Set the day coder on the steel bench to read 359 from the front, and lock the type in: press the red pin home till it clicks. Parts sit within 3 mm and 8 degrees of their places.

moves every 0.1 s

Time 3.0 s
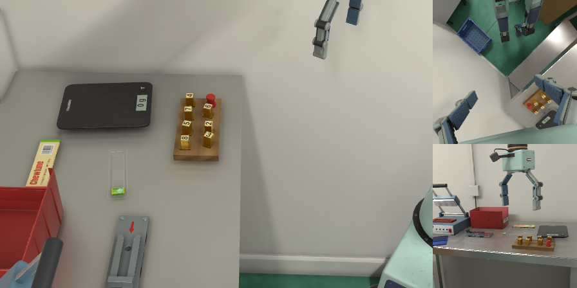C543 R555667508500600501443501418138e589579428

R500500500500500500460
R493504498500504500460
R482509496500511500460
R468516493500520500460
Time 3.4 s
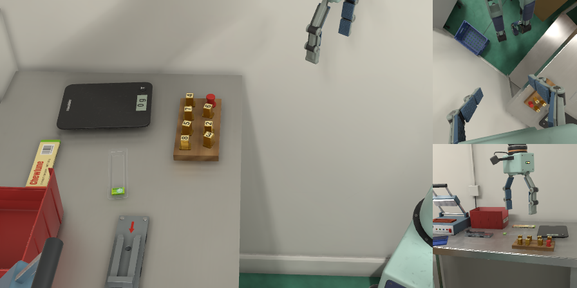C543 R550669507500600501433501425109e588580429

R456521490500528500460
R448525488500533500460
R446526488500535500460
R446527488500535500460
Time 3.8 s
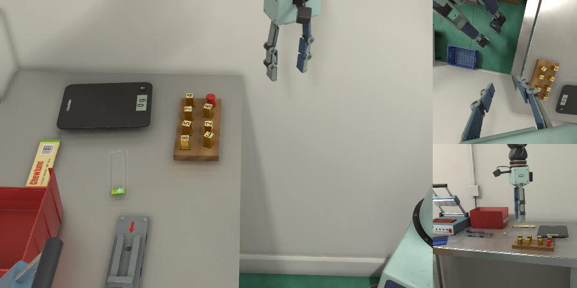C543 R527680502501600500406501467051e577582433

R443528488500535500471
R445527488500535500500
R445526488501535501500
R447527488501534501500
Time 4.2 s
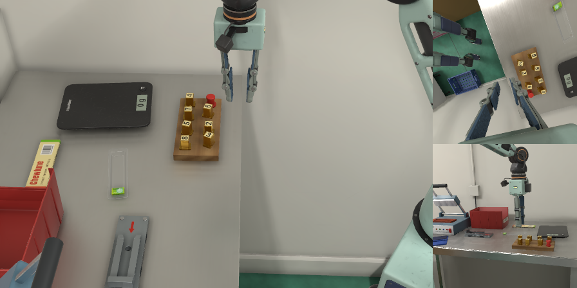C543 R502693497501600500402501519030e559590436

R450528488501532501500
R464527493501523501500
R482525497500512502500
R495517500500504502500
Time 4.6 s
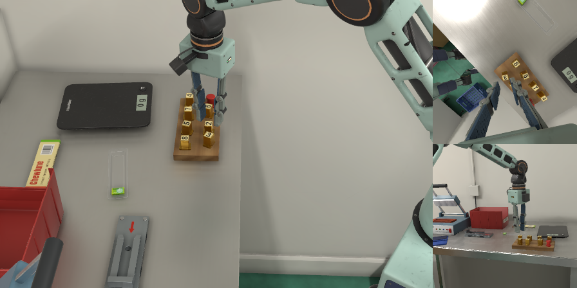C543 R489704494501600499412501547030e546598437

R500507501500501501500
R500501500
hold
hold
R501500500
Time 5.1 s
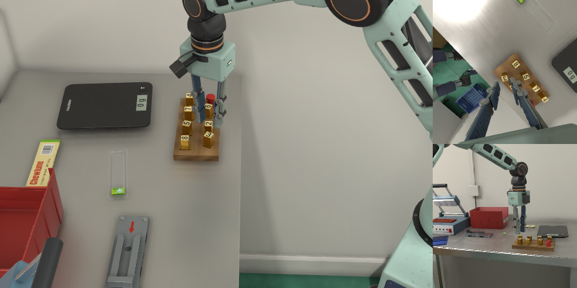C543 R489705494500600499412500547029e545599437

hold
hold
R499501500
R499508499
R498516498
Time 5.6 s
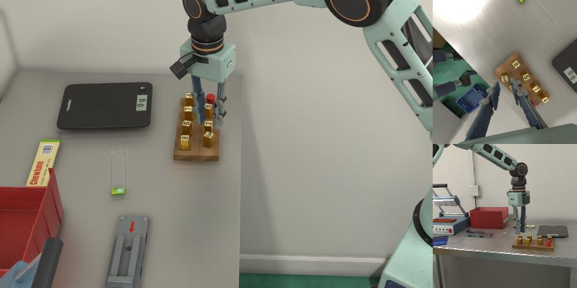C543 R489707494500600500412500547030e545599437

R499521499
R499522499501500500500
R500518499
R500513499
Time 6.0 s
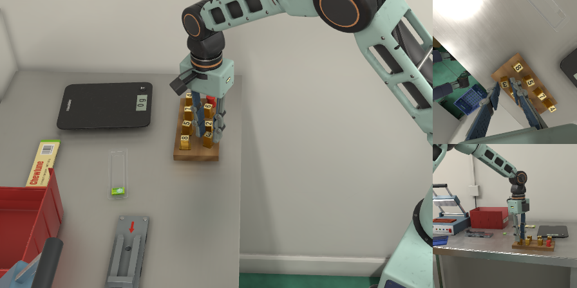C543 R489716493500600500412500547029e542602438

R500506501
hold
hold
hold
R500500499500500500479
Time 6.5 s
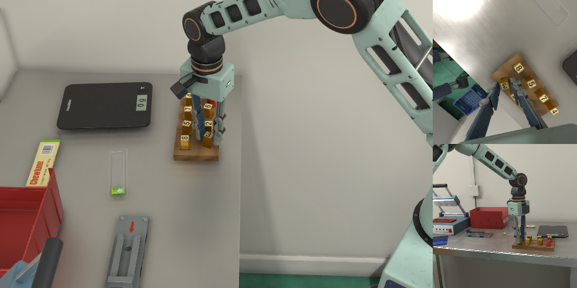C543 R489717493500600500412500547030e541602438

hold
R500500500
hold
hold
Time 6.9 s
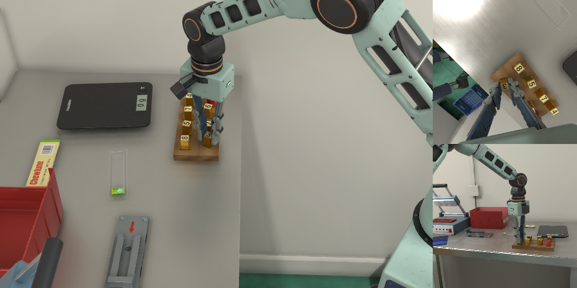C543 R488717493500600500412500547019e541602438

hold
R500498500
R500494500
R499485499500499500500
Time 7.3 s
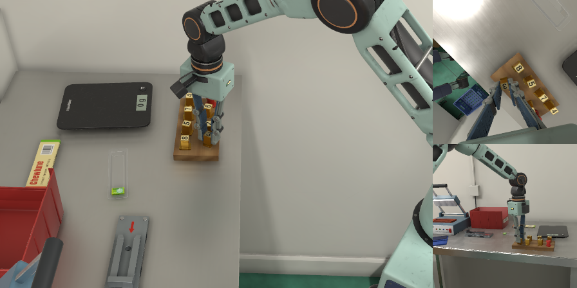C543 R489716493500600500412500547019e542602438

R498474498500498500500
R492473487500488500500
R482484471499472500500
R474495460499461499500
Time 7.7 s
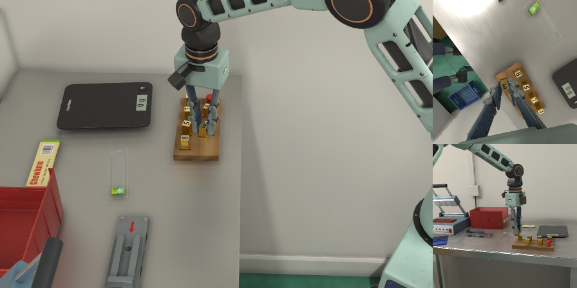C543 R485707487500600500404500527019e545598435

R471500456500457500500
R471502455500457500500
R472502456499457500500
R471502456499457500500
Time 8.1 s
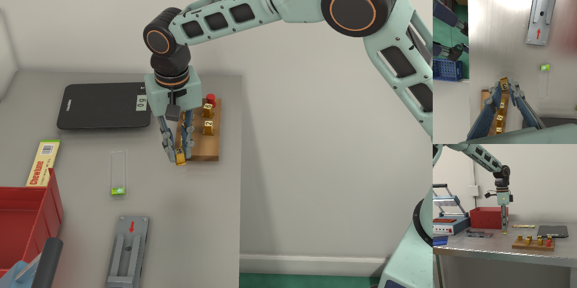C543 R471707467501600500408501461019e542600431

R471502457499458501500
R471501455499457501500
R471502455499457500500
R472503456499457500500e484514490
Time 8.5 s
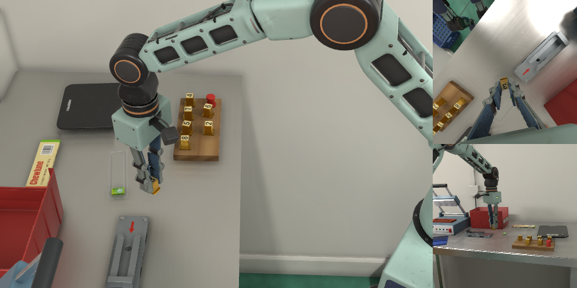C543 R458708448500600500451500413019e537604429

R473505460499460501500
R480509469499469501500
R490516483500484501500
R497517494500494501500
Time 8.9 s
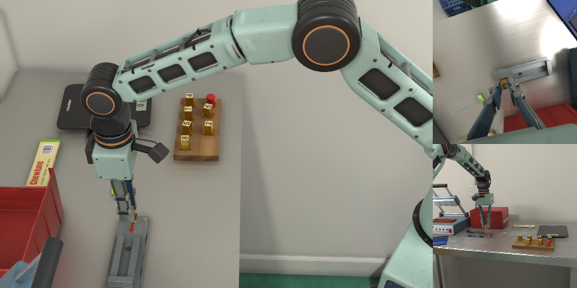C543 R449712434500600500494500400019e531610425

R499509499
hold
hold
hold
hold
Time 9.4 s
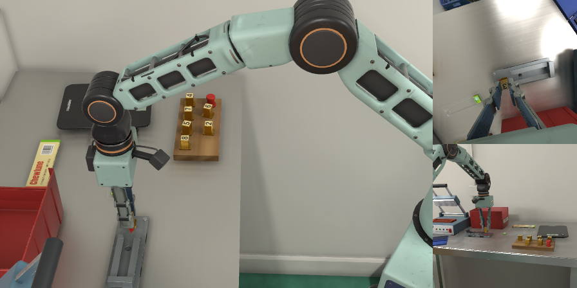C543 R449715434500600500496500400019e530610426

R501507500500501499500
R502514499501501499500
R501511496501501499500
R500503491
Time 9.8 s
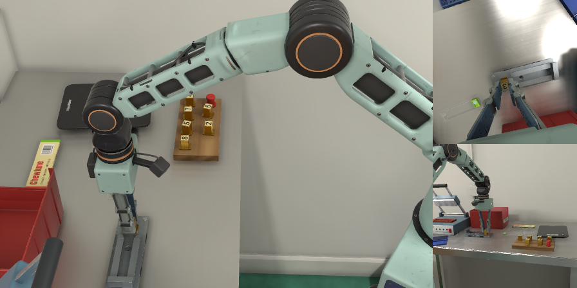C543 R450718434501600500494500400019e529612425

R499501483
R499501476
R500501473
R499501472
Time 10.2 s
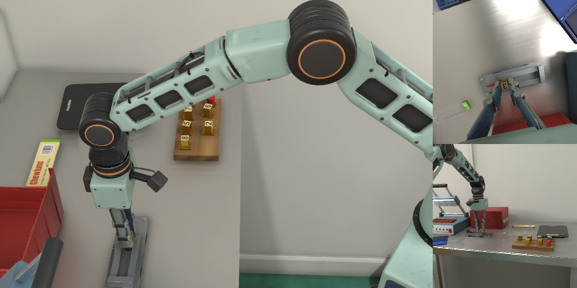C543 R449718424501600501494501400019e528612421

R499501473
R499501474
R499501481
R499501488
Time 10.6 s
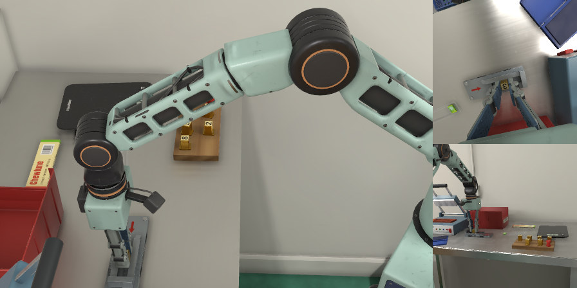C543 R448718413501600501494501400019e528612416

hold
hold
R500501500
hold
R500501500500500500510
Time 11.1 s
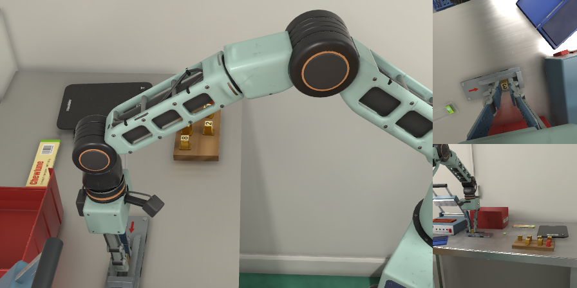C543 R448718412501600500494500400019e528612415

R500501500500500500509
hold
hold
R500498501
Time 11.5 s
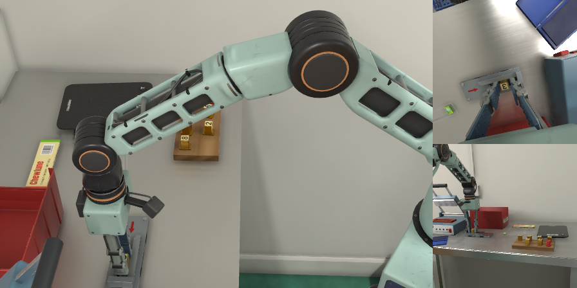C543 R448719412501600500494500400028e528612415

R500488502
R502477506500498500500
R507476524500490500500
R512482543499482500500
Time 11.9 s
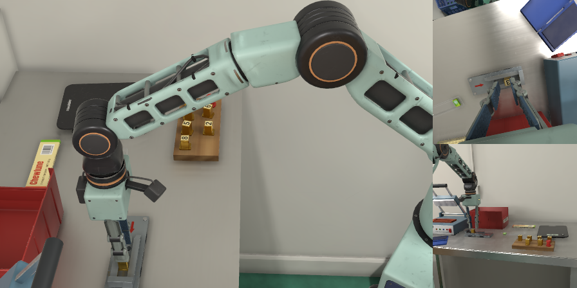C543 R450711416501600501501501400028e531609418

R516489556499477499500
R518494558499476499500
R518495560499475500500
R517495559499475500500
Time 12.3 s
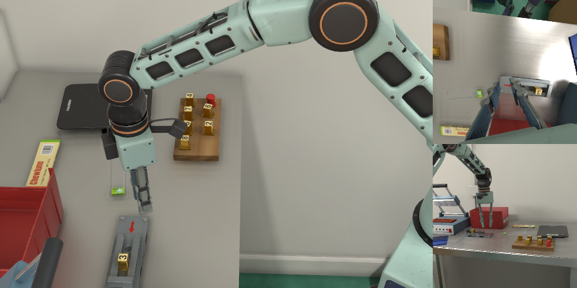C543 R457707442500600500536500407028e538604431

R517495559500475500500
R517495559500475500500
R517495560500475500500
R517495561500475500500
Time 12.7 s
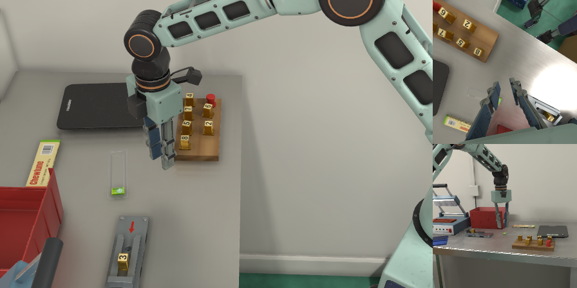C543 R466705469500600500569500427028e544603445

R517495558500476499500
R517496558500476499500
R517498558500476500500
R515501550499478500500
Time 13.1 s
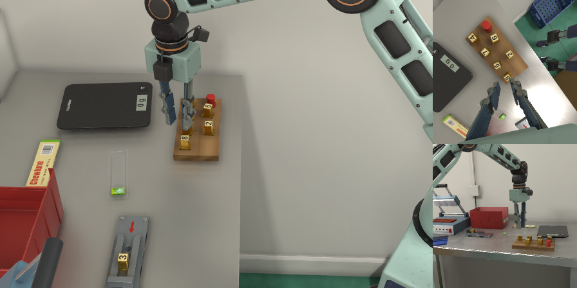C543 R474703495501600500590499457028e548607457

R509509532500486500500
R504517514501494500500
R500513503
R500505501
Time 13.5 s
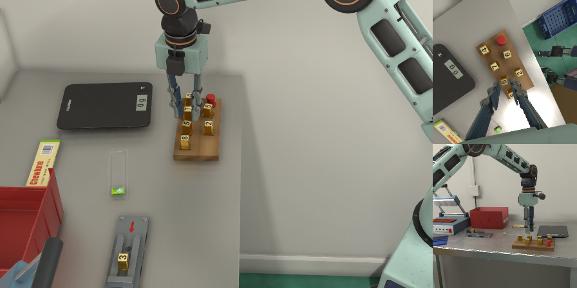C543 R476708504501600500595499470028e548610463

R500500500500500501500
hold
R500500500500500500500
hold
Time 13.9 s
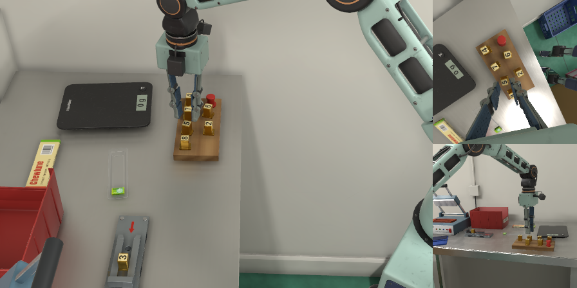C543 R476708504500600500595500470028e549610463

hold
hold
R500506500
R499513500
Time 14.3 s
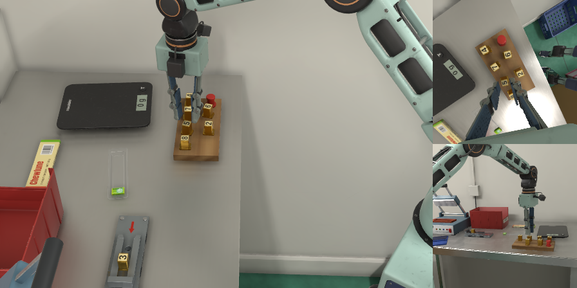C543 R476710504500600500595500470028e548611463

R499516500
R499516500
R500513500
R500509500
